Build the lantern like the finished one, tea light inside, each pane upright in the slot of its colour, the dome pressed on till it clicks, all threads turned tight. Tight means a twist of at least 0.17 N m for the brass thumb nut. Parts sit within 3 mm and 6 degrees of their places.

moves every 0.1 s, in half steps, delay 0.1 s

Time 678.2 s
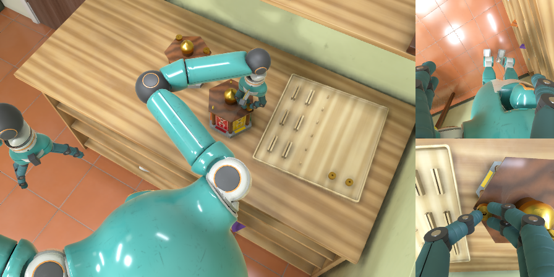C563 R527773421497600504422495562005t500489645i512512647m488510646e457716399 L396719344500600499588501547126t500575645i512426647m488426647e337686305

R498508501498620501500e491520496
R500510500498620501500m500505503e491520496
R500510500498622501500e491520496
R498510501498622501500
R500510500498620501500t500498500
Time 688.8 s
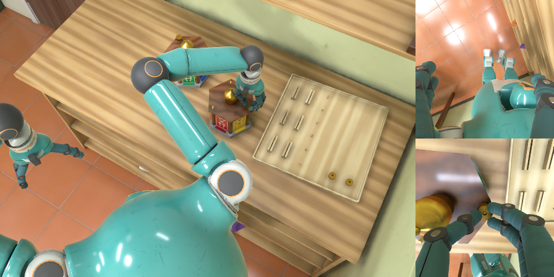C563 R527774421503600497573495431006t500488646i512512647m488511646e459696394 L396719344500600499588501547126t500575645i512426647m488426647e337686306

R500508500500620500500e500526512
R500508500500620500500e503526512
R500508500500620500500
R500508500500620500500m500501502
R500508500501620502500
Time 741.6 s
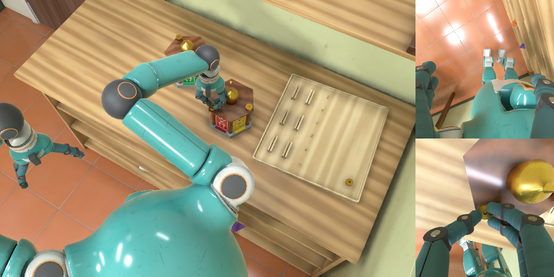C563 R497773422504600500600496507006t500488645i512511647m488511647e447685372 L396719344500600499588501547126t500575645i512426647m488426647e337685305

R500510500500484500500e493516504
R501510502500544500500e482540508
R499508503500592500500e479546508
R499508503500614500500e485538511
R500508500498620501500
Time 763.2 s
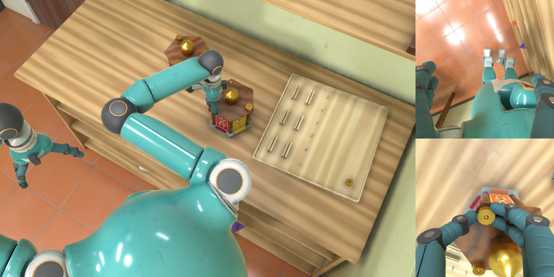C563 R497776422500600500484500599019t500481645i512517646m488518646e438712376 L396719344500600499588501547126t500575645i512426647m488426647e337686305

R500490500500486500500t500499500i500503500
R500486500
R500480500t500499500i500502500m500501500
R500466500i500502500
R502452499t500498500
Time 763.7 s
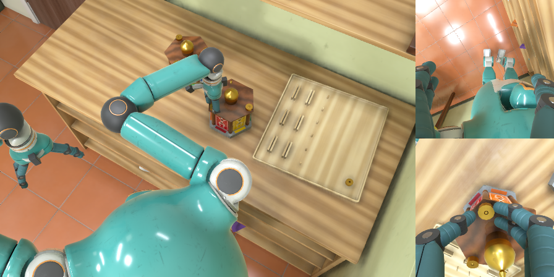C563 R497772422500600500476500597025t500479645i512520646m488521646e438709375 L396719344500600499588501547126t500575645i512426647m488426647e337686305

R514448492
R530452485
R554464473499502498500i500501500e523460516
R573480462499504498500e532462528
R590504452500504500500
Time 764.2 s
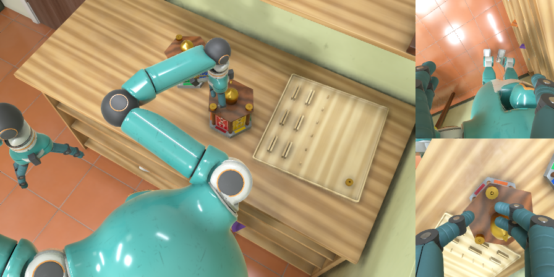C563 R506760417500600500477500597027t500477645i512522646m488522646e443699378 L396719344500600499588501547126t500575645i512426647m488426647e337686305

R602526448500504500500
R609540444499506498500
R609540444499506498500e581494576
R609540441499504498500e600492576
R609540441499504498500e614496573
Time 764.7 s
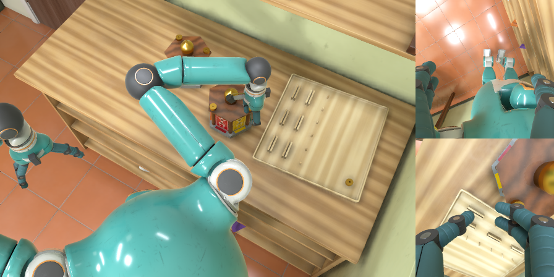C563 R534768403500600500482500598028t500477645i512522646m488522646e463697398 L396719344500600499588501547126t500575645i512426647m488426647e337686305

R609540441499506498500
R610540443
R610540443499504498500
R607540442502504499500
R607540442502506499500
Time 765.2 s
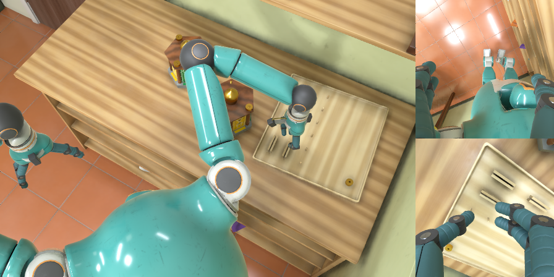C563 R564780387500600499486500599028t500477645i512522646m488522646e500700413 L396719344500600499588501547126t500575645i512426647m488426647e337686305

R607540442499506498500
R607540442499504498500e636522488
R609540444500504500500e635514473
R607540442500506500500e627520463
R604536444501506497500e615520454
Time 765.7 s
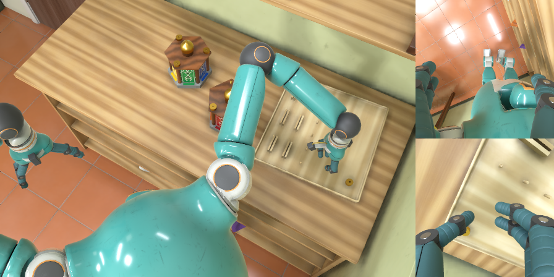C563 R596792371499600500491500600028t500477645i512522646m488522646e538706409 L396719344500600499588500547126t500575645i512426647m488426647e337686305

R582530455501504497500
R556520470
R529510486
hold
hold
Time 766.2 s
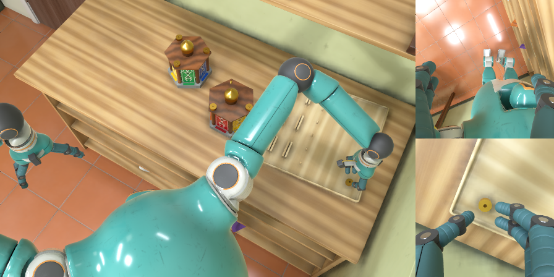C563 R610797363500600500492500600028t500477645i512522646m488522646e552708402 L396719344500600499588501547126t500575645i512426647m488426647e337686305

hold
R500510500
R500522500
R499534498
R499540498
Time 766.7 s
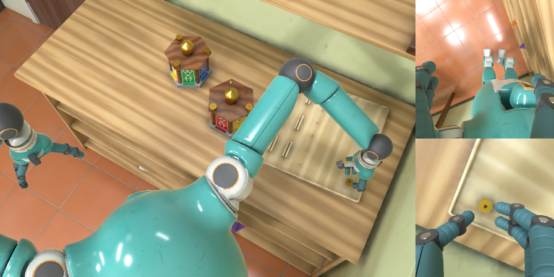C563 R609800364500600500492500600028t500477645i512522646m488522646e554709401 L396719344500600499588501547126t500575645i512426647m488426647e337686305

R500536500
R500526500
R500512500
hold
hold
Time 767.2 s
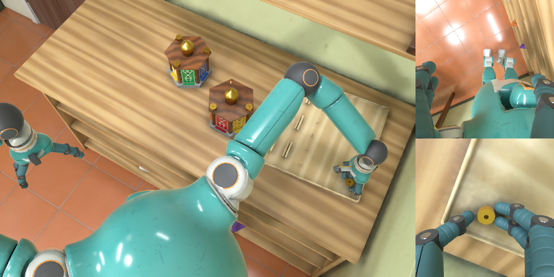C563 R609807363500600500492500600027t500477645i512522646m488522646e556709399 L396719344500600499588501547126t500575645i512426647m488426647e337686305

Rt500504500i500496500m500495500
hold
Ri500496500
Rt500504500i500496500m500495500
Ri500496500m500495500
Rt500499500i500496500m500499500
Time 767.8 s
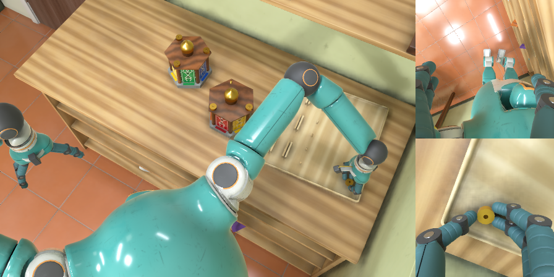C563 R609807363500600500492500600018t500481645i512517646m488516647e556709399 L396719344500600499588501547126t500575645i512426647m488426647e337686305

Ri500496500m500501499
Rt500503499i500499500m500497499
Rt500510497i500496498m500493498
Rm500492498
R500490500t500508498m500493498
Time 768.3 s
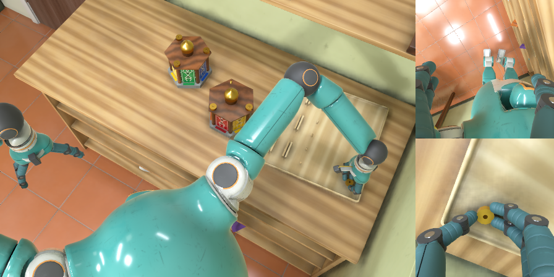C563 R609807363500600500492500600015t500483645i512515646m488515647e556709399 L396719344500600499588501547126t500575645i512426647m488426647e337686305

R500470500t500508497i500496498m500492497
R491458508500494500500t500509497i500494498m500490497
R477456520500484500500
R457458541500470500500t500510496
R432458563498456501500t500512496i500493498m500489496
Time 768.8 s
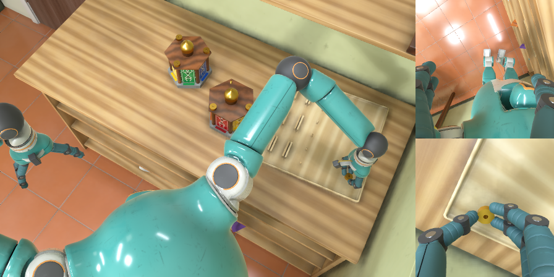C563 R602796370501600500476500597014t500483645i512514646m488515647e547707405 L396719344500600499588501547126t500575645i512426647m488426647e337686305

R415458577498448501500t500513495i500492497m500488495
R408458581500444500500t500513495m500487495
R408458581500444500500
R409458583500444500500
R409460583499444503500
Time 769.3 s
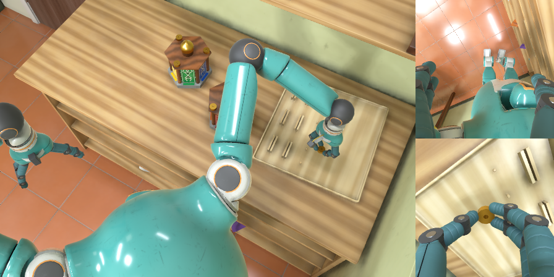C563 R578784392501600500430501572014t500483645i512514646m488515647e513700413 L396719344500600499588501547126t500575645i512426647m488426647e337686305

R408458584499444503500
R408458584500444500500
R408458584500444500500
R409458583499444503500e408474465
R409458583499444503500e419470459
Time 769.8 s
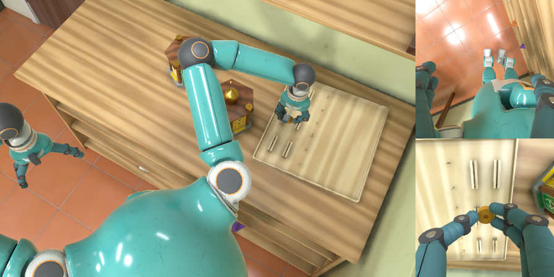C563 R555773412501600500405501531014t500483645i512514646m488515647e483693407 L396719344500600499588501547126t500575645i512426647m488426647e337686305

R409458583501444502500
R408458584500444500500
R408458584500444500500
R409460583501446502500
R417470576501450502500
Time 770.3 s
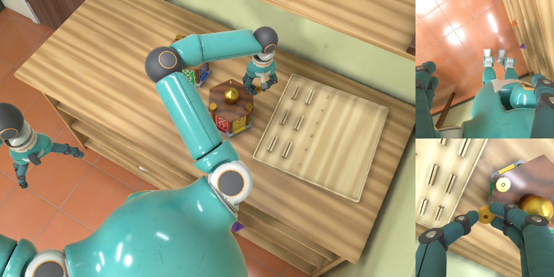C563 R528761436501600500403501474014t500483645i512514646m488515647e466690397 L396719344500600499588501547126t500575645i512426647m488426647e337686305

R427486566501456502500e483498487
R438512557501460502500e492506498
R444534551500462500500
R459546538500470500500
R477536520501480502500m500486495
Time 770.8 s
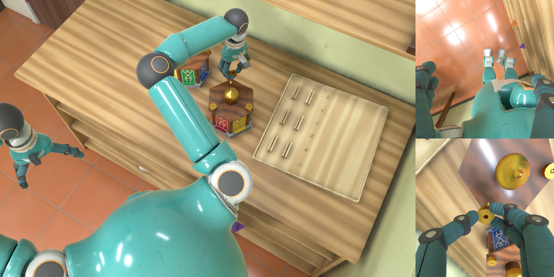C563 R513767450500600500417500444014t500483645i512514646m488515647e462693396 L396719344500600499588501547126t500575645i512426647m488426647e337686305

R494524506501488502500
R500510500
hold
hold
hold
R502500499
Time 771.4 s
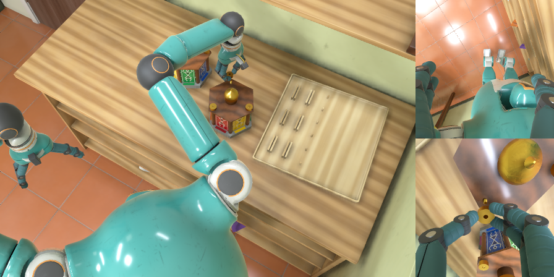C563 R512769450500600500419500441013t500483645i512514646m488515647e462695396 L396719344500600499588501547126t500575645i512426647m488426647e337686305

R502502496
R504504495
R503506494
R503506494501500497500
R504506495
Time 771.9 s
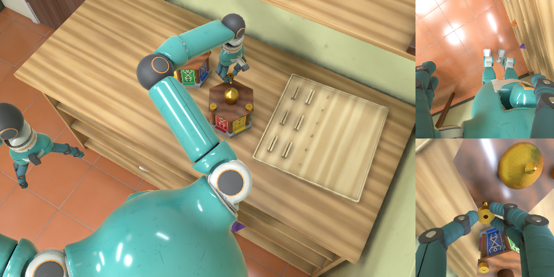C563 R513770448501600501419501441013t500483645i512514646m488515647e462695396 L396719344500600499588501547126t500575645i512426647m488426647e337686305

R502506496i500493498m500486494
R501508497
R502508499
R502506499
R500506500
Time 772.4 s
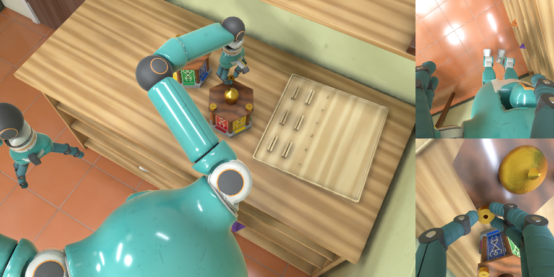C563 R514772448501600501419501441013t500483645i512514646m488514647e461696396 L396719344500600499588501547126t500575645i512426647m488426647e337686305

R500506500
R500506500
R500506500
R500506500
R500508500
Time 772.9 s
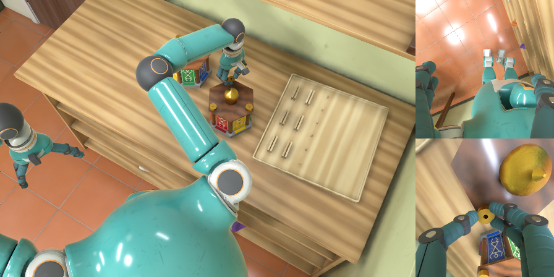C563 R514774448501600501419501441013t500483645i512514646m488515647e461697397 L396719344500600499588501547126t500575645i512426647m488426647e337686305

R500508500
R500506500
R500504500
R500502500
R500502500
hold
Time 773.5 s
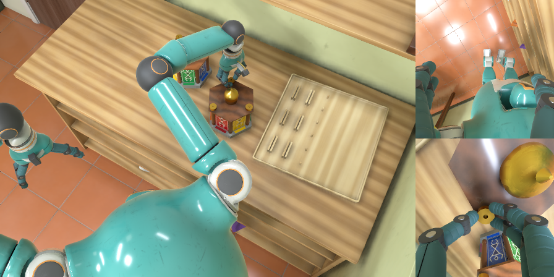C563 R514775448501600501419501441013t500483645i512514646m488514646e461698397 L396719344500600499588501547126t500575645i512426647m488426647e337686305

hold
R500502500500518500500
R500502500498538501500
R500502500498558501500
R500504500500572500500e496510500
R499504498502584499500
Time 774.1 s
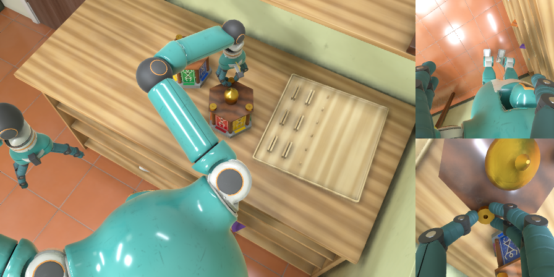C563 R514775448501600500401501484013t500483645i512514646m488514646e461700398 L396719344500600499588501547126t500575645i512426647m488426647e337686305

R499502498500592500500
R500504500500592500500
R500504500500594500500
R499502498500592500500
R500504500500588500500e496512500
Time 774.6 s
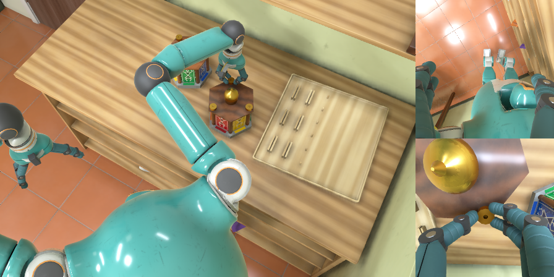C563 R513775448501600500423501564013t500483645i512514646m488514646e458705398 L396719344500600499588501547126t500575645i512426647m488426647e337686305

R500504500500576500500
R500502500500566500500
R500504500500550500500
R500504500500534500500
R500502500500516500500
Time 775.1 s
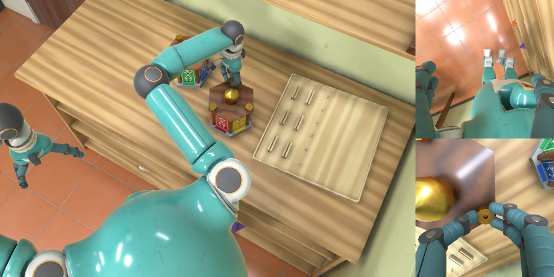C563 R513775448501600500460500592013t500483645i512514646m488514646e458707398 L396719344500600499588501547126t500575645i512426647m488426647e337686305

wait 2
Rt500510497i500495499m500489496
Rt500503499i500498500m500496499
Rt500499500i500501500m500501500
Rt500498500i500502500m500502500
Rt500497500i500504500m500503500
hold
Rm500502500
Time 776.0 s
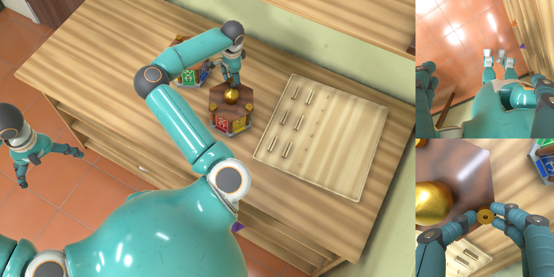C563 R513776448501600500462500593021t500479645i512517646m488518646e458708398 L396719344500600499588501547126t500575645i512426647m488426647e337686305

hold
Ri500502500m500502500
R500496500i500502500m500502500
R500490500i500502500
R500482500504500502500t500499500
R500478500507500505500i500501500
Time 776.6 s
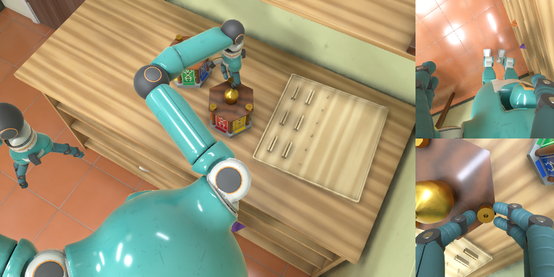C563 R513773448499600502462498592024t500479645i512520646m488520646e458706397 L396719344500600499588501547126t500575645i512426647m488426647e337686305

R500484500
hold
R500500500502500499500
hold
hold
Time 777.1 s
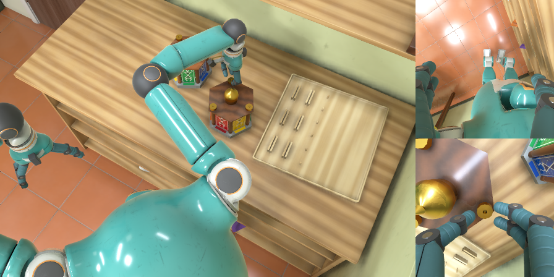C563 R513771448499600504462496592025t500478645i512520646m488520646e457705397 L396719344500600499588501547126t500575645i512426647m488426647e337686305

Rt500504500i500496500m500496500
Rt500505500i500495500m500495500
Rt500505500
Rt500505500i500495500m500495500
Rt500505500i500495500m500495500
Rt500501500i500499500m500499500
